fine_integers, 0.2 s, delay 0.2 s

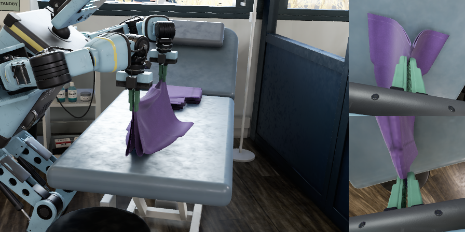R 499 -224 914, 0 -1 -100, 100 -4 0, 5. L 518 208 913, -1 1 -100, 100 -4 -1, 3. Base. Camera 828 -1588 1358, -13 94 -32, 99 15 4
49880,-22368,91403,22643,21723,-57,488,51755,20829,91286,-22535,-21727,16,350,0,0,0

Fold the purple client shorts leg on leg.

48063,-22317,95656,22637,21724,-70,680,49915,20921,95610,-22525,-21716,12,94,-17,10,0
